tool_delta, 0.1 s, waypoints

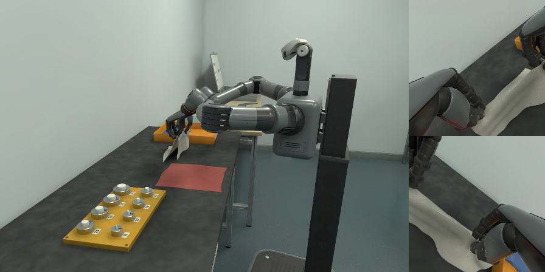R -96 424 1536, -1 100 -9, -100 0 8, 0, tips 17 44 121, 24 56 124, 6 57 123, -13 53 121. L -127 397 1378, -2 99 10, 95 4 -30, 0, tips 17 -40 122, 24 -48 124, 6 -48 125, -13 -48 121. Base. Camera 523, 0 28 96, 100 -2 0

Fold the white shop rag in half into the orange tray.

R498496460500500500500t503519491i499487495m500495498r500500500 L504503470t502480491i499514494m500509495r500500500 B499500500
